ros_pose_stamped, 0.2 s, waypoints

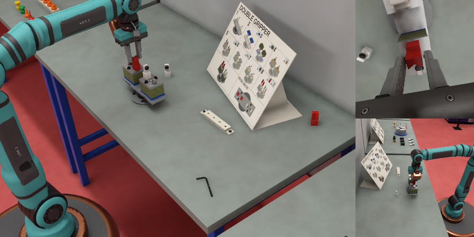R 559 82 159, 0 0 -100, -100 0 0, 29. Base. Camera -162 -1376 1119, 41 67 -62, 82 -57 -8
pose: {position: {x: 0.5589, y: 0.0822, z: 0.1589}, orientation: {x: -0.707, y: 0.707, z: 0.002, w: 0.001}}
gripper: {position: 0.0290}
base: {forward: 0.0000, left: 0.0000, turn_left: 0.000}

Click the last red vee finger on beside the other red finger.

pose: {position: {x: 0.5589, y: 0.0769, z: 0.1963}, orientation: {x: -0.707, y: 0.707, z: 0.002, w: 0.001}}
base: {forward: 0.0001, left: -0.0001, turn_left: 0.000}
